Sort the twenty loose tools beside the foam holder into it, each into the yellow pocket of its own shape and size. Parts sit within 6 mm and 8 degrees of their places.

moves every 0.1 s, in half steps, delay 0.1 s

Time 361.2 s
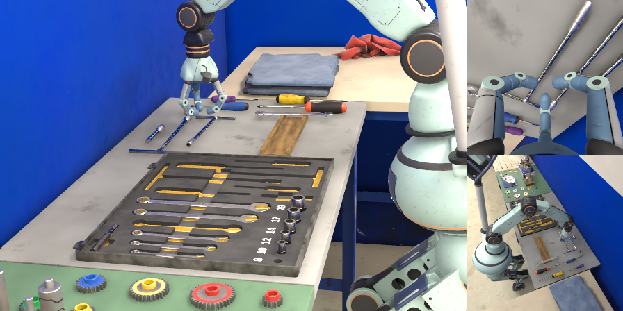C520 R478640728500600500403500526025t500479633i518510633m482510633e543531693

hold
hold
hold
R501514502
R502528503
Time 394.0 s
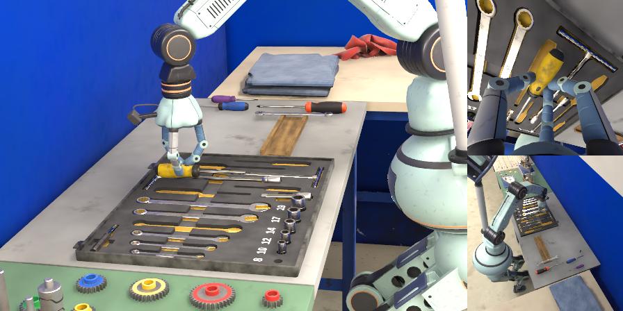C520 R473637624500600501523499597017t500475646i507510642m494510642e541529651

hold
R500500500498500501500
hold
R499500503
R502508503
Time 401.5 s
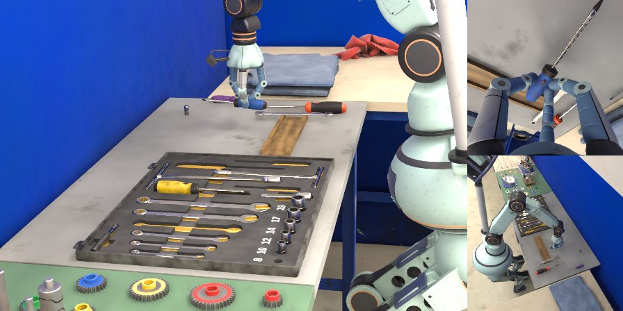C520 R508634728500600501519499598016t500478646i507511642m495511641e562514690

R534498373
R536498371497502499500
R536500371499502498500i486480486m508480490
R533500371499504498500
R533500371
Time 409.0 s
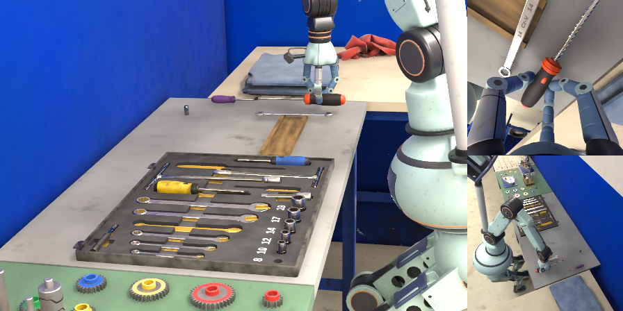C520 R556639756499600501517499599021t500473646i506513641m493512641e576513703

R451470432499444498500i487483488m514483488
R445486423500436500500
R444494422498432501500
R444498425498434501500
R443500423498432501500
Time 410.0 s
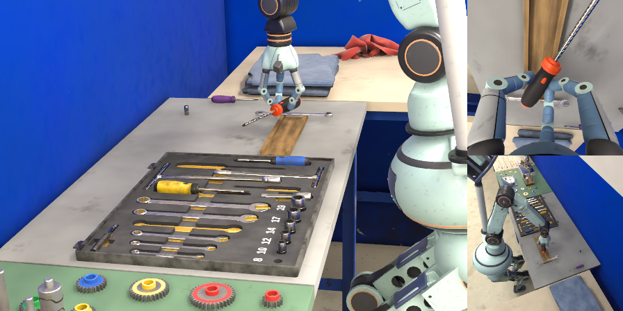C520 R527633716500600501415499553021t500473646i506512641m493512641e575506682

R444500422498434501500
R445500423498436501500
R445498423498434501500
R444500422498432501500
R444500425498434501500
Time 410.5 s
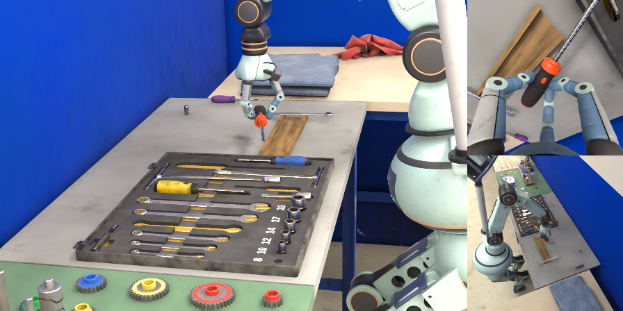C520 R511633695500600501400500493021t500473646i506512641m493512641e570508677

R445500423497434499500
R447498425500434500500
R445500423500434500500
R444500425498434501500
R444504425498434501500t500527488i487482487m513482487
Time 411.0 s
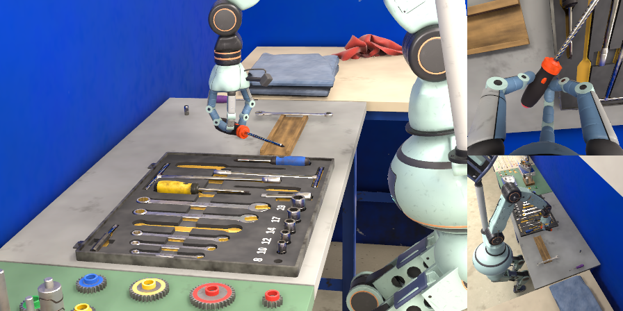C520 R496633674500600501424501435021t500473646i506512641m493512641e561512672

R445508423498434501500
R451514432498440501500
R460518445500450500500
R474522465500462500500
R488522482498476501500
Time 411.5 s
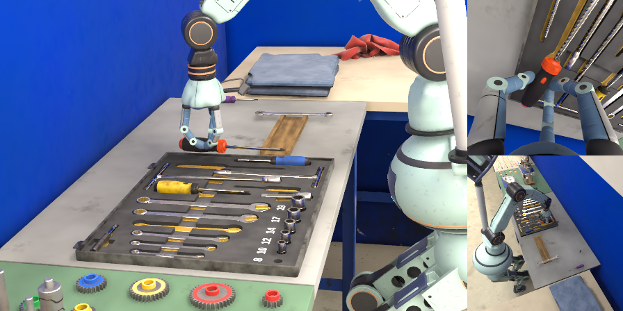C520 R483637656500600501469501405021t500473647i506512641m493512641e551519666

R495512493498488501500
hold
hold
hold
R503510501499502503500
R504520499501502504500
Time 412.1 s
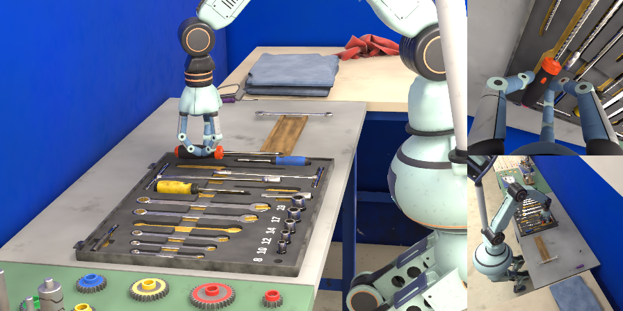C520 R482639654499600500477500403021t500473647i506512641m493512641e548521664

R502520499
R500514500
R500514500
R500512500t500521492i488489491m512489491
R500508500t500507498i496495498m504495498
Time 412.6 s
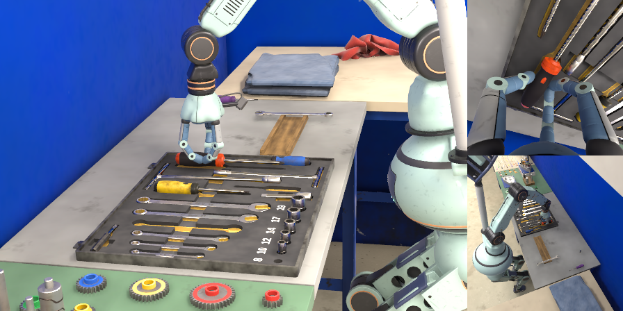C520 R483644654498600500476500403021t500473647i506512641m493512641e547522664

R500504500t500499500i501500500m499500500
R500502500t500497499i503501500m497501500
Rt500495499i505502500m495502500
Rt500492499i517506503m483506503
Rt500492500i521505505m480505505
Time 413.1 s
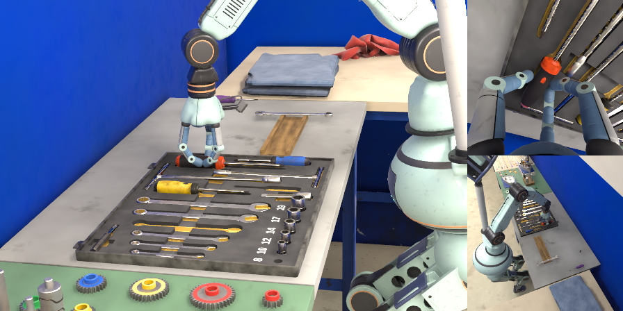C520 R482645654498600500476500403026t500469646i508514641m491514641e546523664

Rt500499500i517503504m484503504
R500498500m491500502
R500486500i503499501m496499501
R501472502t500504500i498497501m502497501
R502458513t500504501
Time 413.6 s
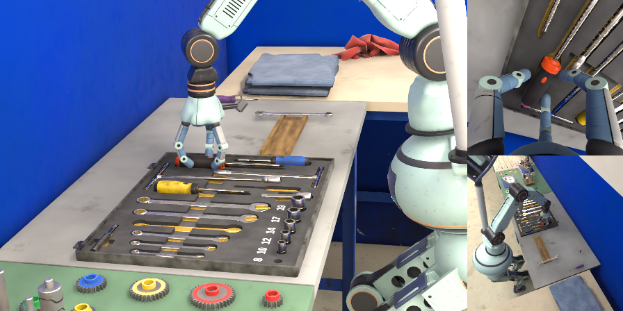C520 R482644654498600500476500403051t500465646i528517646m472517646e546522664

R503452532t500504500
R506462569t500502500i500499500m501500500
R507478602t500505499i493496498m507496498
R508490618t500501500i499500500m501499500
R508496623501498497500t500505499i494497498m506496498
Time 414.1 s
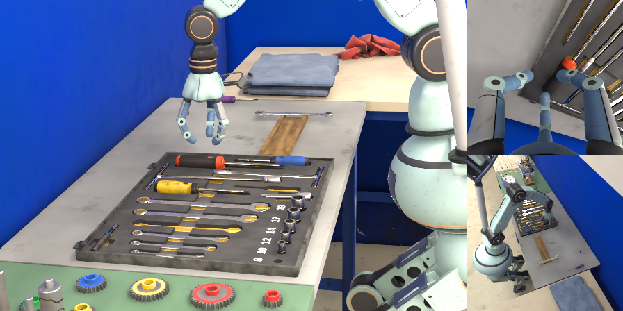C520 R484634668498600500476499403043t500470646i525514646m475515647e553517670

R508500623t500500501i502501501m498501501
R508500623
R510500624
R510500624t500499500
R507500624
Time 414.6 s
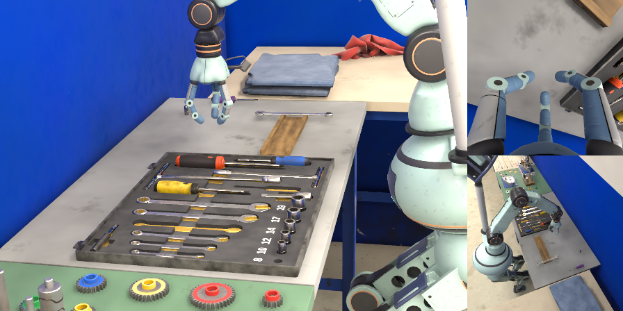C520 R486634705499600500477499403040t500472647i524514646m476514647e553519685

R507500621
R508500623502498499500
R508502623
R507502621
R510500624
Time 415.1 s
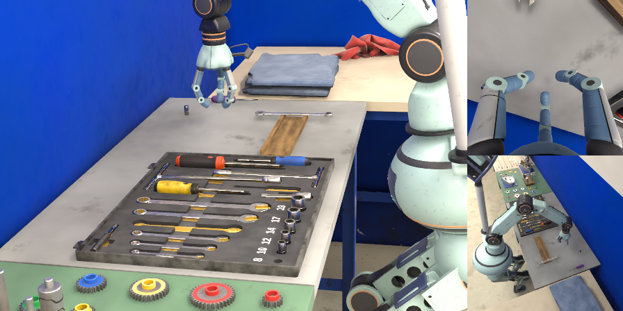C520 R488634735499600500478499402041t500471647i525514647m476514647e551525696

R508500623
R507500621
R509502620
R509502620502498499500
R508504611
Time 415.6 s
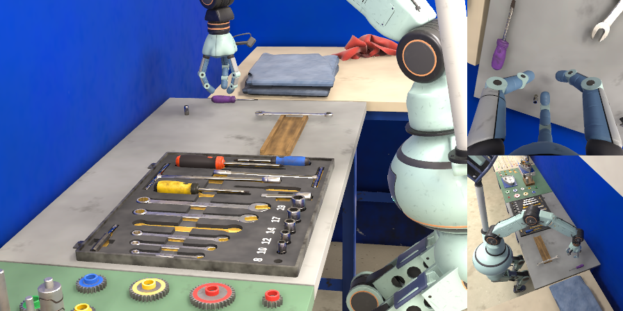C520 R491634769500600500478500402041t500471647i525514647m476514647e549538713

R505508593
R504516555
R501522526
R499516506
hold
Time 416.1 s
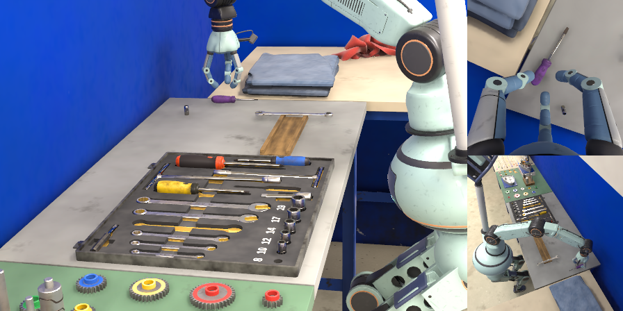C520 R492637789500600500479500402041t500471647i525514647m476514647e548553726

R500500500
hold
R500502500
R499512498
R499522498500498500500
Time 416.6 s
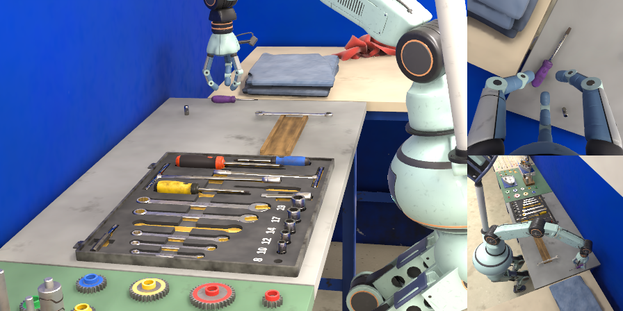C520 R492638789500600500479500402041t500471647i525514647m476514647e548553726

R497530499
R498534501
R500530500
R500522500t500506500i495497500m506497500
R500512500t500512500i490494500m511494500
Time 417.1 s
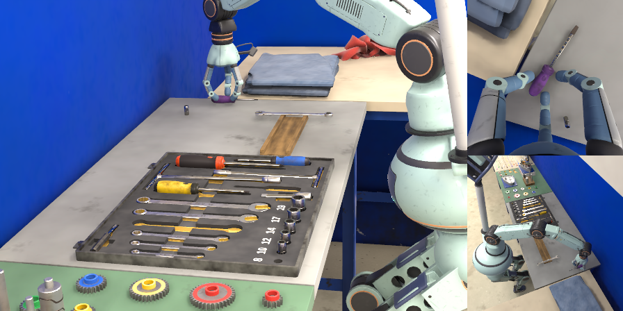C520 R492646789500600500480500402040t500471647i525514647m476514647e547556727

R500506500t500512500i489494500m511494500
Rt500503499i497498499m503498499
Rt500510494i488492492m512491492
Rt500520488i478486484m522485483
Rt500525486i475483481m526483480
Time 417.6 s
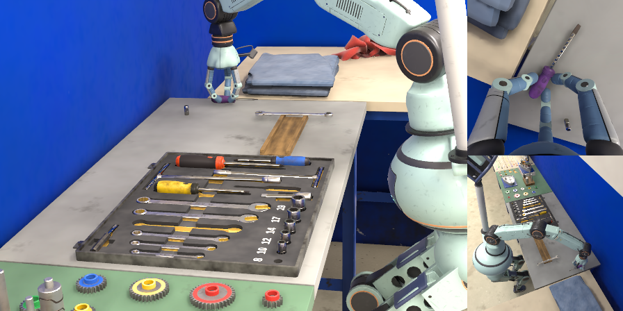C520 R492647789500600500480500402022t500478647i515510645m486510646e546557727

Rt500525486i481484486m520484484
Ri483484486m518483485
R500498500t500525487m516483487
R500486500m516483486
R501470497
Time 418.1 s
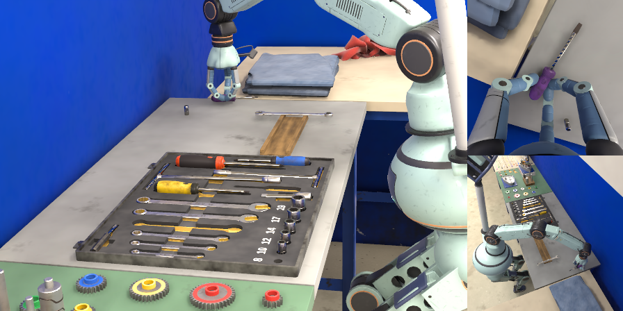C520 R492647789500600500480500402013t500480646i507510642m495510642e546557727

R504452478500506500500
R509444453500516500500
R514452418500536500500i484483486m515482486
R519470390500556500500
R520486377500566500500
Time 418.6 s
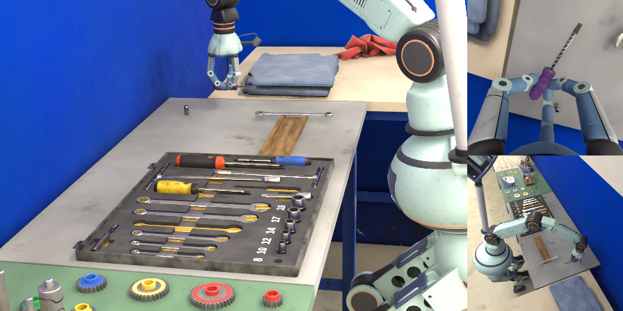C520 R494635776500600501461500408013t500480646i507510642m495510642e549542719

R522496376497568499500
R522500376497568499500
R522500376499568498500
R522500376499568498500t500525486i485482486m514481486
R521500372498570501500
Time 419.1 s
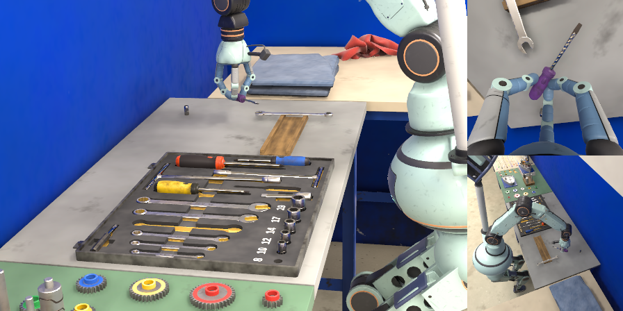C520 R500634742500600501414500449013t500480646i506510642m495510642e555523699

R523500373498570501500
R522500376497568499500
R521500374497568499500
R520500373497568499500
R521498374497568499500
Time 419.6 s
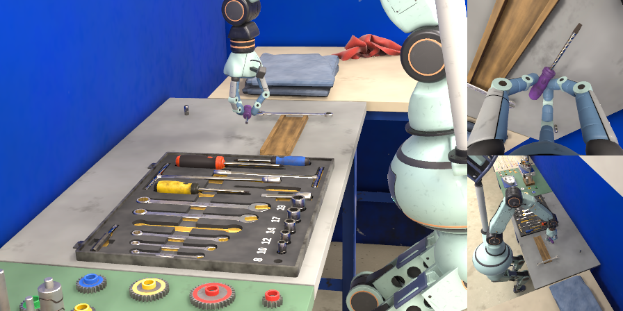C520 R506635707499600501401499511013t500479646i506509642m494510642e563512683

R523498373497570499500
R522500376497568499500i486482486m513480486
R520500373497570499500
R520500373497570499500
R519500376498568501500
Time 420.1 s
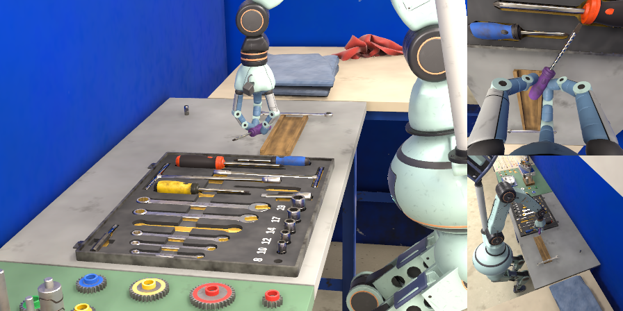C520 R513634673499600501428499569013t500479646i506509642m494509642e570507672

R521500374498570501500
R521500374497568499500
R520502373497568499500
R519504376497568499500i487481487m512480487
R517508387497562499500
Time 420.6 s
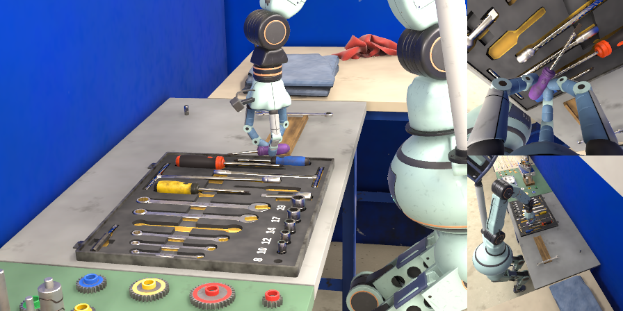C520 R519635639499600501484499599013t500479646i506509642m494509642e571507663

R514514403497554499500
R508522434497540499500
R505522461497526499500
R500514483499514498500
R499504496500504500500
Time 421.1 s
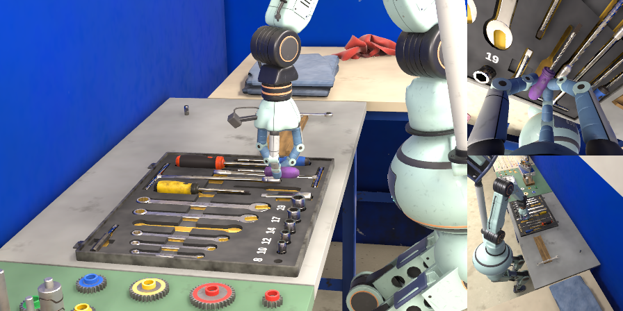C520 R522639620500600500523500597013t500479646i506509642m494509642e566510654

hold
R500500500
Ri488481487m511480488
R500508500
R500516500499502498500
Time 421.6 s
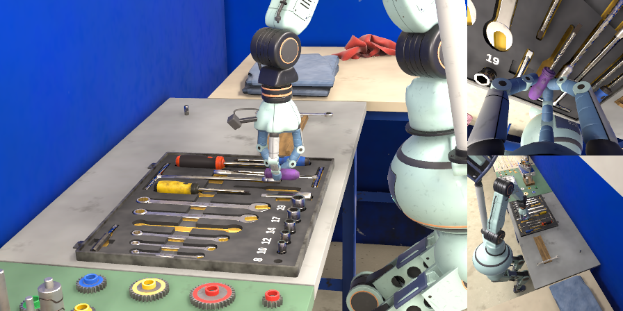C520 R522640620499600500523500597013t500479646i506509642m494509642e566510654

R501520502t500525487i483485486m517484485
R501520502499502498500
R500516500500502500500
R500512500t500519491i487488490m514488489
R500510500t500507497i495496497m505495497
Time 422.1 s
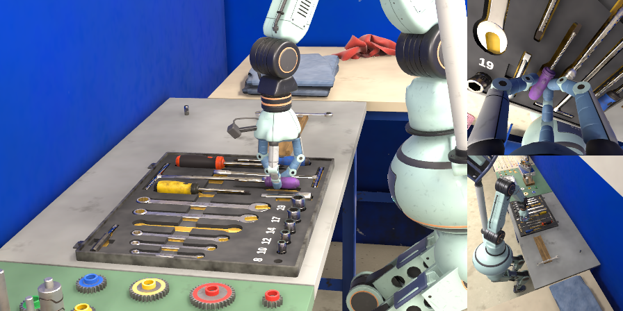C520 R522645620500600500525500597013t500479646i506510642m495510642e562512652

R500508500t500499500i501500500m499500500
Rt500497500i503501500m497501500
Rt500495500i504502500m496502500
Rt500491500i514504502m486504502
Rt500490501i517505504m482506504
